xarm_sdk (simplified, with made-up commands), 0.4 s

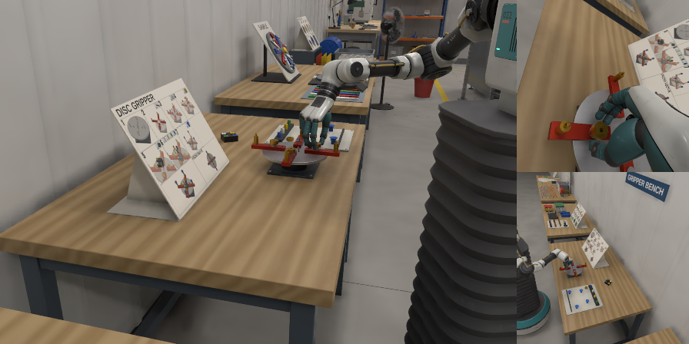R 384 -359 911, 0 -1 -100, 74 67 -1, 31, tips 15 24 124, 24 70 125, 6 70 126, -10 41 66, -21 40 59. Base. Camera 680 933 1327, -8 -93 -36, -100 9 1
arm.set_servo_cartesian([384.4, -358.6, 911.2, -179.4, 0.2, 132.3])
arm.set_gripper_position(272)
arm.move_thumb(14.7, 24.2, 124.3)
arm.move_index(24.2, 70.0, 125.0)
arm.move_middle(6.4, 69.9, 125.6)
arm.move_ring(-9.8, 40.5, 66.3)
arm.move_little(-21.1, 39.6, 59.0)
base.move(0.0, 0.0, 0.0)

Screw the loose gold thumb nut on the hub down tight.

arm.set_servo_cartesian([385.4, -358.4, 911.1, -179.6, 0.1, 175.2])
arm.move_thumb(14.6, 24.4, 124.3)
arm.move_ring(-9.8, 40.6, 65.9)
arm.move_little(-21.2, 38.6, 59.9)
base.move(-0.1, -0.1, 0.0)
